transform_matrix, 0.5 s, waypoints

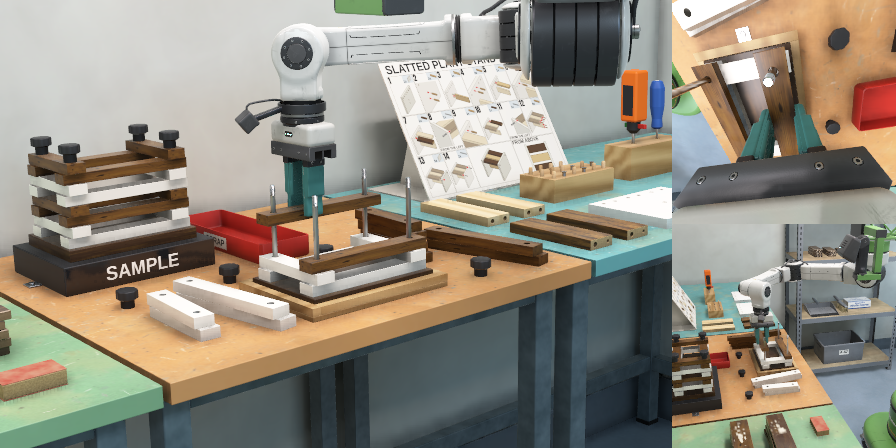R 816 64 925, 0 1 -100, 99 11 0, 29. Base. Camera -577 856 1280, 83 -50 -23, -52 -85 -3
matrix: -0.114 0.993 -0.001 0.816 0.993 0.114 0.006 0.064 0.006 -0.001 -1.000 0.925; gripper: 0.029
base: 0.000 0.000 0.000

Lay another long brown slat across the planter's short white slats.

matrix: -0.114 0.993 0.000 0.815 0.993 0.114 0.006 0.064 0.006 0.000 -1.000 0.876; gripper: 0.048
